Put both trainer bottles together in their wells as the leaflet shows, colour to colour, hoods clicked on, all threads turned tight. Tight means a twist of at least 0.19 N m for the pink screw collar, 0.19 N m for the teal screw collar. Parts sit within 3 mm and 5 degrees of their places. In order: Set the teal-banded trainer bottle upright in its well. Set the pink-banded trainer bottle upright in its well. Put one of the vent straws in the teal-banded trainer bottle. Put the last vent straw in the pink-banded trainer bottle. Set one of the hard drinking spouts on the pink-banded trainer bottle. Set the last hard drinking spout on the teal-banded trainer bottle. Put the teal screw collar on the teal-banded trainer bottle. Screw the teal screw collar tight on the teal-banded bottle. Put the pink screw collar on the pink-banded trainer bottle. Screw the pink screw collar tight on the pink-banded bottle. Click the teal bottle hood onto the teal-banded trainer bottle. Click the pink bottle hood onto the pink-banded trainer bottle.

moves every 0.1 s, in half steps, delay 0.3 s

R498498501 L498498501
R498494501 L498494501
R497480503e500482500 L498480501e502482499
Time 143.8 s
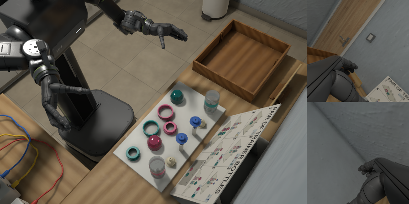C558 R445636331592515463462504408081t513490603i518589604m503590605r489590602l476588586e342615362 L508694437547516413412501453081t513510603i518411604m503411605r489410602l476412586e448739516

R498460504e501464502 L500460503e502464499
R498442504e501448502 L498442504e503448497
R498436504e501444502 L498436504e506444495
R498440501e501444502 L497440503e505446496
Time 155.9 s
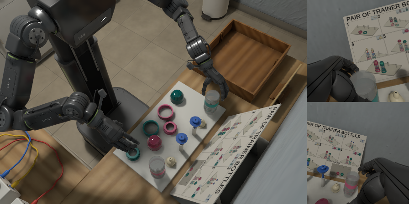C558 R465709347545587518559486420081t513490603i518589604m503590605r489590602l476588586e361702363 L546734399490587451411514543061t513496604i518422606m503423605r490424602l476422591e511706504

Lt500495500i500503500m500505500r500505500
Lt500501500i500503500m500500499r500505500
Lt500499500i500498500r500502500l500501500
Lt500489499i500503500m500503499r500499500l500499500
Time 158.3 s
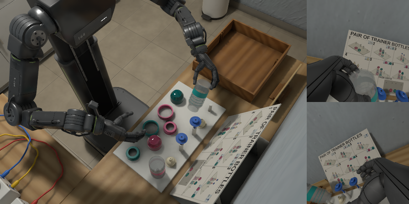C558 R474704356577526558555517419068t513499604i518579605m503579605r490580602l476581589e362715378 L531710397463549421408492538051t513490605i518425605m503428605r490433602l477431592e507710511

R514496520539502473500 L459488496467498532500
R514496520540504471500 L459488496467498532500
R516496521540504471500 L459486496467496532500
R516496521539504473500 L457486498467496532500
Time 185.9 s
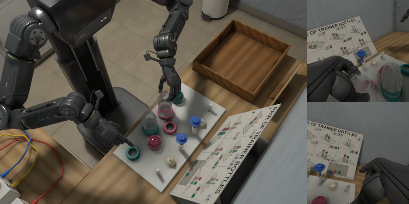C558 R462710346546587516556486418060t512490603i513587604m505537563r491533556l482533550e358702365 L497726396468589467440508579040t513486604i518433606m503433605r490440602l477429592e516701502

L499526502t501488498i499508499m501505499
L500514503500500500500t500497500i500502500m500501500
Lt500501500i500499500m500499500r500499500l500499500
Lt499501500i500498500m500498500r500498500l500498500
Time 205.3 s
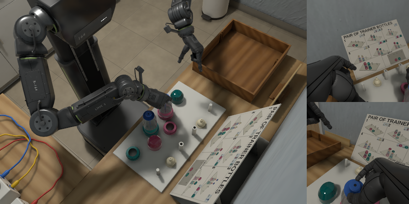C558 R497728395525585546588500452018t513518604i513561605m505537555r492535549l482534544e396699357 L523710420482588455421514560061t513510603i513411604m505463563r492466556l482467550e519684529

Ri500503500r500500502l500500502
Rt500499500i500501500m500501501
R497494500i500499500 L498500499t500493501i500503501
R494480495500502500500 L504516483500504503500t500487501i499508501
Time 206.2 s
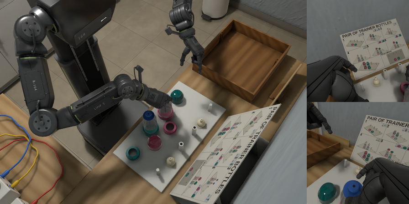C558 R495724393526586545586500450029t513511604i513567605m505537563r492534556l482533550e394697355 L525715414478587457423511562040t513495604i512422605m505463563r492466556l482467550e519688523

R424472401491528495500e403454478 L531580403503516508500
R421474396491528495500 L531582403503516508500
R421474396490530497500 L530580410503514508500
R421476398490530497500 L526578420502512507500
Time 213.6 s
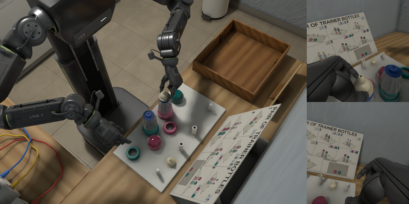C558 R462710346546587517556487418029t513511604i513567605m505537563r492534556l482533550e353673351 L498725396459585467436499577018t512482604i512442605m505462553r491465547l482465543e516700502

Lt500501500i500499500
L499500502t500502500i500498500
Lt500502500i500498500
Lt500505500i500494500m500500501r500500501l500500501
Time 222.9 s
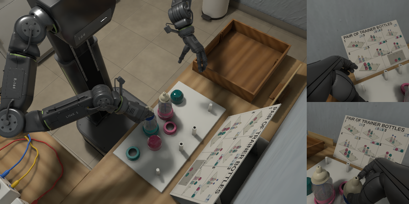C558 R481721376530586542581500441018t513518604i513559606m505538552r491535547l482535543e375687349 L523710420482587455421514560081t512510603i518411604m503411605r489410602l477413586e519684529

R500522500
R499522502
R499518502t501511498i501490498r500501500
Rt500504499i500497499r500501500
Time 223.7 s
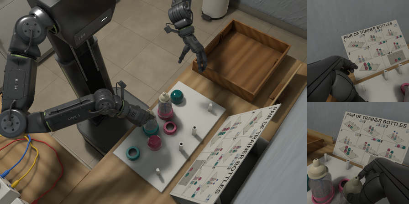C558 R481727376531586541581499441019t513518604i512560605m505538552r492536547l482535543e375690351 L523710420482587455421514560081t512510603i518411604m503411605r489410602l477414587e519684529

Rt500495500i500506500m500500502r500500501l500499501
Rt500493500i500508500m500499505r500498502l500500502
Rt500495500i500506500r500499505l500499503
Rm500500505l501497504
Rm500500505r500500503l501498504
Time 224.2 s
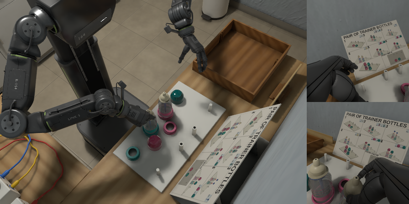C558 R481727376531586541581499441027t513512604i512566606m505538554r492535548l482535544e375690351 L523710420482587455421514560081t512510603i518411604m503411605r489410602l477414587e519684529

Rr500500502l500500503
R497496500m500499503r500500502l500500502 L496500499t500493501i500506501m500503500r500503500l500503501
R496478499 L482502482503504497500i500507501m500505500r500505500l500504502
R493456496500502500500r500500502 L464504462505508497500m500505500r500505500
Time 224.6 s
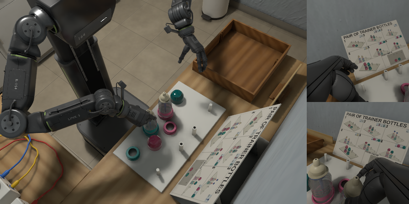C558 R481727376531586541581499441031t513510604i512569606m505537561r492534552l482533548e375690351 L523710420482587455421514560081t512510603i518411604m503411605r489410602l477414587e519684529

R485440484498506499500l500500501e488466487 L444508436508514494500m500505500r500505500
R472436468497512497500 L430510419508518491500t500494501i500503500m500501500
R455442445494520498500r500500501 L419512410509522489500t500499500i499500500m500502500
R437452425494526498500 L416512404509522489500t500501500i500499500r500501500e500536374
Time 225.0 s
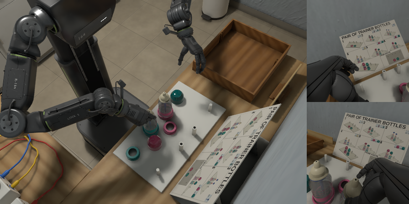C558 R480723375531586541581499441030t513510604i512569606m505536562r492534554l482533549e374687350 L520710416481588457423514562074t512503604i518418605m503415605r489415602l477419589e520688522

R426462411491532498500 L413510405509522489500i500499500e494526371
R420470405491534498500 L412512403509522489500m500501500e488520369
R419472404490536497500 L413512405510524488500
R419474404490536497500 L414514403510524488500
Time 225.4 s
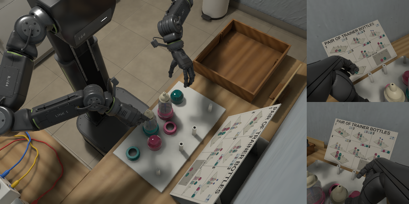C558 R471713363538587533571496430030t513510604i512569606m505536562r492534556l482533550e364678349 L505713398482592465433514573072t512503605i518418605m503418605r489418602l477419589e520695501

R422474404490536497500 L416512404509524489500
R425476409491534498500 L414512403509522489500
R434476420491530498500 L415512406509522489500e458484383
R447480436493526499500 L413512405509522489500e465456384
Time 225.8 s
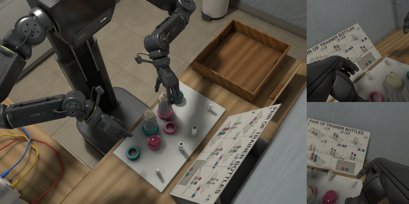C558 R458708345545587519555490417030t513510604i512569606m505536562r492534556l482533550e350667352 L491716382484595474445513583073t512503604i518419605m503418605r489418602l477419589e516697480

R466486460 L415512406509522489500e468434386
L419514407509524489500e457436390
L428524415509524489500e444458405
L435536426511526491500e441466418
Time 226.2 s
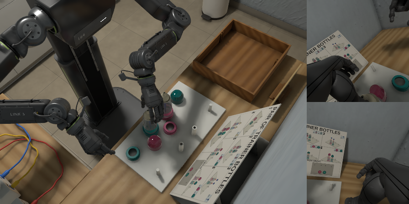C558 R448705333548587508541486410030t513510604i512569606m505536562r492534556l482533550e343658355 L476718365487598482458511590073t512503604i518419605m503418605r489418602l477419589e509692459

L450558444512528489500e447472436
L467580464513530488500e454484453
L484596481512530486500e458508472
L495602493510528488500e459530486
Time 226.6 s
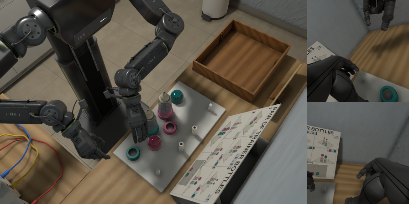C558 R448705332548587508540486409030t513510604i512569606m505536562r492534556l482533550e342658355 L465723352491599490470507595073t512503604i518419605m503418605r489418602l477419589e500684444

L500592500508522491500
L502574504505514494500
L500546506504508495500
hold
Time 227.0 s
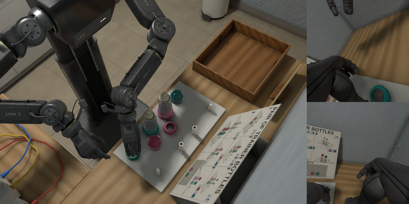C558 R448705332548587508540486409030t513510604i512569606m505536562r492534556l482533550e342658355 L462741349498600499489501599073t512503604i518419605m503418605r489418602l477419589e493687440

L500504503
hold
hold
hold
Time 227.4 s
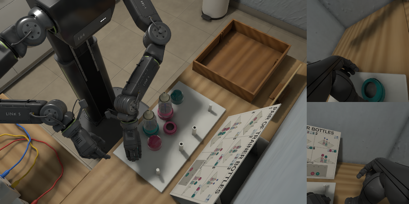C558 R448705332548587508540486410030t513510604i512569606m505536562r492534556l482533550e342658355 L462747349500600501493499600073t512503604i518419605m503418605r489418602l477419589e491689440

hold
hold
R502498504 L500496506
hold
hold
L500498503
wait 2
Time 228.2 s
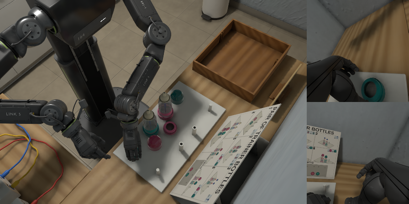C558 R448705332548587508540486410030t513510604i512569606m505536562r492534556l482533550e343658355 L462747349500600501493499600073t512503604i518419605m503418605r489418602l477419589e491689440

Rt500499500i500501500m500500501
Rt500495501i501506501m499501510r500499504l501500501
Rt500488501i503513500m499509527r499501521l501498512
Rt500483500i505517499m498533540r498523542l499509532
Rt500485498i503513498m499550532r498546543l495536539
Ri502508498m499538517r499555525l493555524
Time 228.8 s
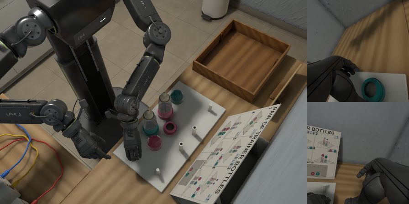C558 R448705332548587508540486410039t512505605i513575606m504537573r492532562l483532553e343658355 L462747349500600501493499600073t512503604i518419605m503418605r489418602l477419589e491689440

Rm500523502r500534506l494547505
Ri501502499m500511499r500518498l499523495
Rl500508496
Rm500504500 L500508503
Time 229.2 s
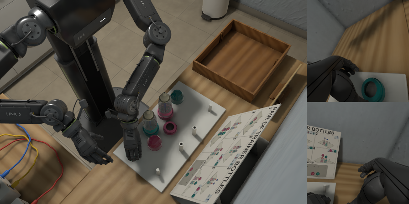C558 R448705332548587508540486410081t512490603i517587605m503582606r490583603l476580590e343658355 L462747349500600501493499600073t512503604i518419605m503418605r489418602l477419589e491689440

L500522503
L500540503
L500554503
L499556504497500500500
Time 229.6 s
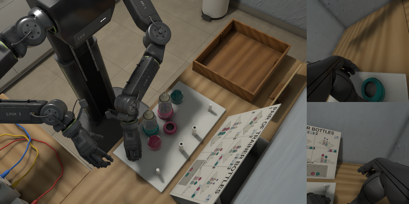C558 R448705332548587508540486410081t512490603i517586605m504589605r490589602l476588586e343658355 L462748349500600501493499600073t512503604i518419605m503418605r489418602l477419589e491690440

L499546504
L499530504
L500514503500500500500
hold
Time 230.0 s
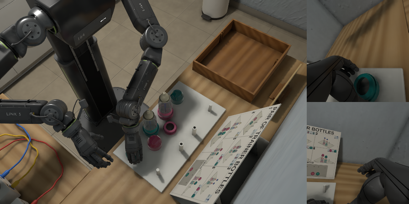C558 R448705332548587508540486410081t512490603i517586605m504589605r490590602l476588586e343658355 L462757349500600500493500600073t512503604i518419605m503418605r489418602l477419589e487694441

hold
Lt500495500i500505500m500505500r500505500l500505502
hold
Lt500495500i500505500m500505500r500505500l500505502
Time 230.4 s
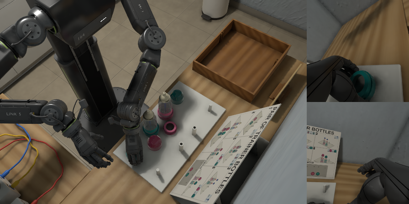C558 R448705332548587508540486410081t512490603i517586605m504589605r490590602l476588586e343658355 L462759349500600500493500600071t512503605i518420605m503419605r489419602l477420590e486694441

Lt500495500i500505500m500505500r500505500l500505501
Lt500495500i500505500m500505500r500505500l500505500
Lt500495500i500505500m500505500r500505500
Lt500496500i500505500m500505500r500505500l500503500
Lt500501500i500499500m500505500r500505500l500504500
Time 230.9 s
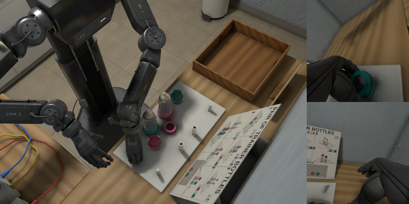C558 R448705332548587508540486410081t512490603i517586605m504589605r490590602l476588586e343658355 L462759349500600500493500600059t512497605i518426605m503425605r490425602l477427592e486694441

Lt500497500i500501500m500501500r500505500l500501500
Lt501488500i500505500m500501500
Lt501480499i500509500m500502500
Lt501480498i500510499m500504499
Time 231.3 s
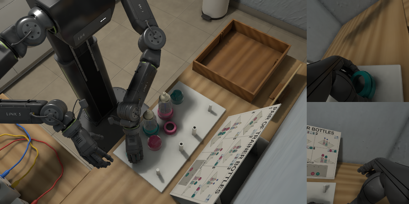C558 R448705332548587508540486410081t512490603i517586605m504589605r490590602l476588586e343658355 L462759349500600500493500600056t512496604i518427605m503429605r490431602l477433592e486694441

R486496498 L500486503500498500500i500512499m500506499r500501500l500501500
R461494490 L500464503500494500500m500507499
R432488478 L502434504500488500500
R404484471 L502408510500480500500e531468498
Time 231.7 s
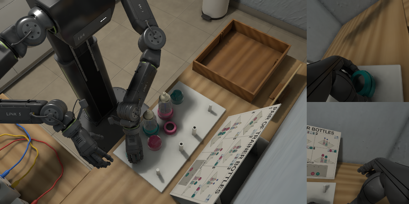C558 R448705332548587508540486410081t512490603i517586605m504589605r490590602l476588586e342658355 L462759349500600500493500600052t513492605i518427605m503428605r490433602l477431592e486694441

R389480463 L508392518500474500500e540460500
R383474461 L517388530500470500500e547458506
R391464465 L529390546500472500500e557460517
R408448472 L539396559500474500500e570446526
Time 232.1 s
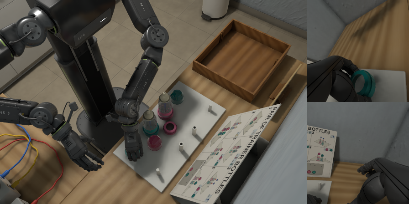C558 R436703328548587508540486410081t512490603i517586605m504589605r490590602l476588586e334643363 L463748349500600500485500599052t513493605i518428605m503428605r490434602l477432592e491690441

R442436487501502498500t500504501i500498500m500495500r500495500l500497502 L548400570500478500500e579428531
R479436506501504496500e502438538 L553404577500480500500e582402533
R511462530503508490500t500504501i500501500m500499500l501497502e479506521 L553408580502480501500e577384537
R534498550507512482500t500508502i500501500m500500501 L550412577502480501500e567372539
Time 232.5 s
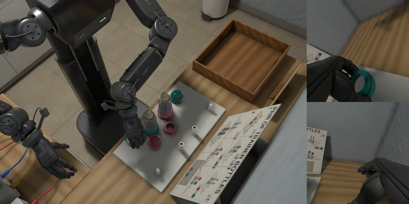C558 R417695321548587508540486409081t512490603i517585606m504589605r490589602l476587586e331625374 L468728358500600499468501595052t513493605i518428605m503428605r490434602l477432592e503681445

R549536569510514477500t500502500i500504499m500498500r500499500 L544430569503478500500
R564560579511516472500t500504501m500498500 L534458558503478500500
R573572586509516471500t500509501i500498500m500497500 L526492543503478500500e517434514
R579576589509518471500t500517501i500493501m500496500 L519520527502482501500
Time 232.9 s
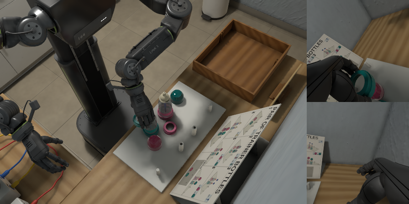C558 R421693328556582508533486407075t513497605i517583606m504586606r490585602l477584588e326632376 L477713371500600499457501590052t513493605i518428605m503428605r490434602l477432592e515662452

R578578590510518469500t501517501i500492502m500495501 L512528513502486501500e495452490
R575578591510518469500t500493499i500503499m499500500 L505520507
R572578591510516467500t500484498m500503499
R571578592509516468500m500503499 L499502504
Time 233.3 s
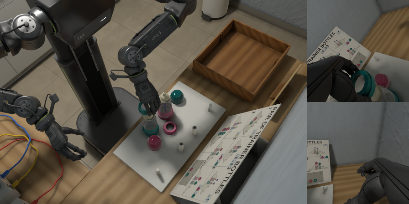C558 R434706342570571506521487403057t513511606i517579607m504581606r490584602l477584588e329652367 L481714376500600500447500585052t513493605i518428605m503428605r490434602l477432592e517655454

R571576590510516469500
R566570586511516472500e612622462
R561568579509516474500e582646502
R560570580511516472500e559668542
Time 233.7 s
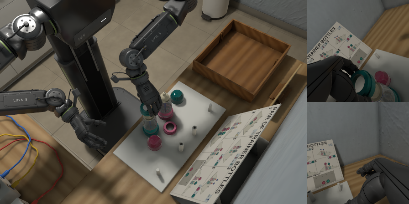C558 R445717355581559502510490401073t513497605i517580607m503583605r490584602l477584588e348665352 L481715376499600500446500584052t513493605i518428605m503428605r490434602l477432592e517653453

R559572579511518472500e547672572
R555568574511516475500e536656587
R547556562507514480500e524626589 L500498503
R530536542e514578564
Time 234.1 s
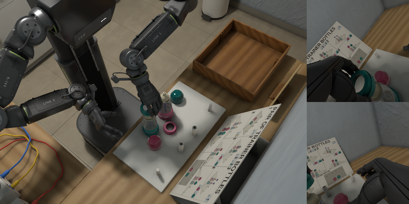C558 R457729368590544498500495400074t513495604i517580607m503583605r490584602l477584588e361692356 L481715376499600500446500584052t513493605i518428605m503428605r490434602l477432592e516653453

R513518522502504494500
hold
hold
hold
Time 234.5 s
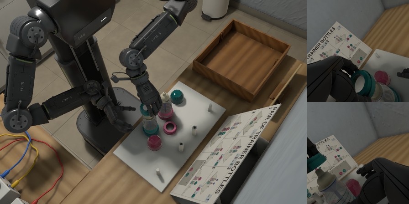C558 R465737377594534492492499400074t513495604i517580607m503583605r490584602l477584588e364708368 L481715376499600500446500584052t513493605i518428605m503428605r490434602l477432592e516653453

R514502502e506512508
R528508501e512524520
R545514499e522536532
R555518497e528540538
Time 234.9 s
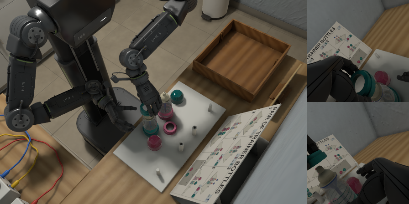C558 R465738378594534493492500400074t513495604i517580607m503583605r490584602l477584588e364709368 L481715376499600500446500584052t513493605i518428605m503428605r490434602l477432592e516653453

R557520498e531540540
R552518497e530536539
R540514500e524530534
R528510501e518522526
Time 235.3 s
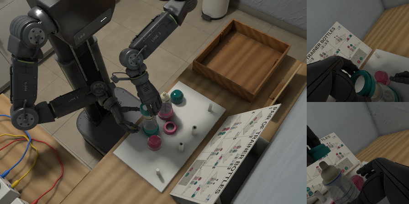C558 R473740377594534493492500400074t513495604i517580607m503583605r490584602l477584588e368715374 L481715376499600500446500584052t513493605i518428605m503428605r490434602l477432592e516653453

R517504502e510512516
hold
hold
Rt500503500m500497500r500498500l500499501
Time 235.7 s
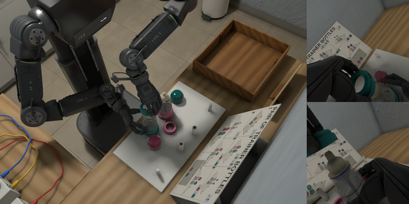C558 R479743377594534493492500400074t513495604i517580607m503583605r490584602l477584588e371719379 L481715376499600500446500584052t513493605i518428605m503428605r490434602l477432592e516653453

Rt500506500i501502498m500494500r500495500l500497502 Lt500482498i498512499m501507499
Rl500496502
Rt500505500m500494500r500495500l500496502
Rt500505500i500497499m500495500r500495500
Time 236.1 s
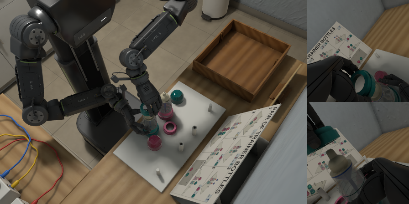C558 R480743376594534493492500400069t513499604i517581606m503580605r490581602l477582589e371719380 L481715376499600500446500584052t512493605i518428605m503428605r490434602l477432592e516653453

Rt500505500i500494500m500495500r500495500l500496502
Rt500505500i500493500m500495500r500495500l500496502
Rt500505500i500493500m500495500r500495500l500496501
Rt499500500i500494500m500500501r500495500l500495501
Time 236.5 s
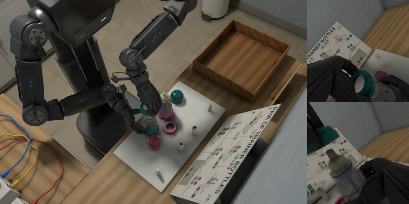C558 R480743376594534493492500400058t513505604i518578605m503574605r490575602l477578591e371719380 L481715376499600500446500584052t512493605i517428605m504428605r490434602l477432592e516653453

Ri500494500m500501500r500495500l500496500
Rt500501500i500498500m500499500r500495500l500497499
Rt501518499i500492500m500495499r500499500l499498499
Rt503535494i499484499m500491499r500497500
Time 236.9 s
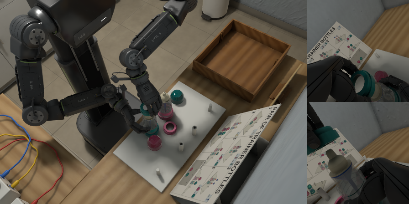C558 R480743376594534493492500400055t512504604i518572605m503573606r490571602l478570593e371719380 L481715376499600500446500584052t512493605i517428605m504428605r490434602l477432592e516653453

Rt504544487i499478497m500488498r500495499
Rt503542488i499477497
Rt503541487i500475495m500486497l500499500
Rr500493500
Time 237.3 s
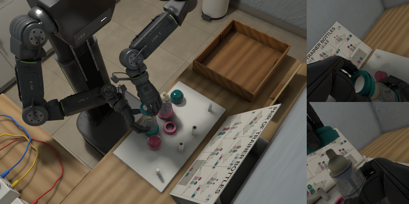C558 R480743376594534493492500400051t513509605i517572605m503572605r490571602l477568592e371719380 L481715376499600500446500584052t512493605i517428605m504428605r490434602l477432592e516653453

hold
Rt502541487
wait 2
L499502502
L499508502
L497520503
L497532503
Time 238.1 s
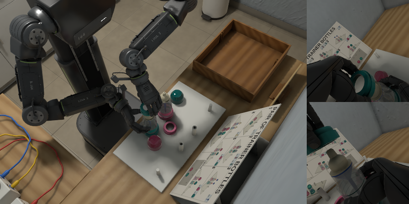C558 R480743376594534493492500400051t513508605i518571605m503572605r489571602l477567592e371719380 L481715376499600500446500584052t512493605i517428605m504428605r490434602l477432592e516653453

L497544503
L500550503
L500550503
L500544503
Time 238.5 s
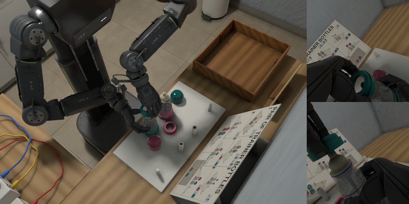C558 R480743376594534493492500400051t513508605i518571605m503572605r489571602l477567592e371719380 L481720376499600500446499584052t512493605i517428605m504428605r490434602l477432592e516656452

L497536503
L500526503498500499500
L500516503
hold
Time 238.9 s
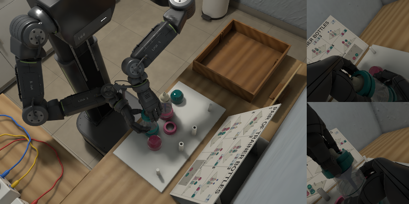C558 R480743376594534493492500400051t513508605i518571605m503572605r489571602l477567592e371719380 L480729376499600500446499584052t512493605i517428605m504428605r490434602l477432592e515661452

hold
L500502503500518500500e506488505
L500502503500542500500
L500502503500572500500
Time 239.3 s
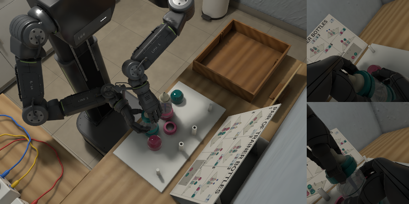C558 R480743377594534493492500400051t513508605i518571605m503572605r489571602l477567592e372719380 L481730376500600500446500584052t512493604i517428605m504428605r490434602l477432592e515663452

L502504504500596500500i501511500e527466536
L500504506502612501500
L500504506502614501500
L500502503500598500500e502462504
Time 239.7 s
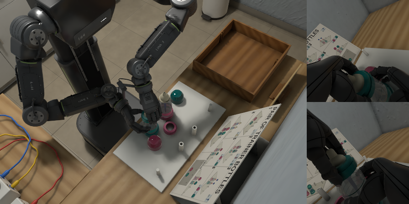C558 R480743377594534493492500400051t513508605i518571605m503572605r489571602l477567592e372720380 L481730377500600500485500599052t512493604i517428605m504428605r490434602l477432592e518659456

L502502501497578500500
Rt502542487i499476496m501487498r501494499 L502502501497566500500
L502502501499564502500
L502504501500578500500
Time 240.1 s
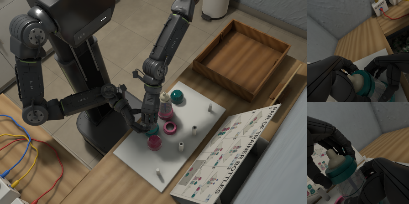C558 R480743377594534493492500400051t513508605i518571605m503572605r489571602l477567592e372719380 L481730377500600500540499592052t512492604i518427605m504428605r490434602l477432592e519651457

L500504503502598501500
L502502504502612501500
L500502506500616503500
L499502504500600503500e449526440
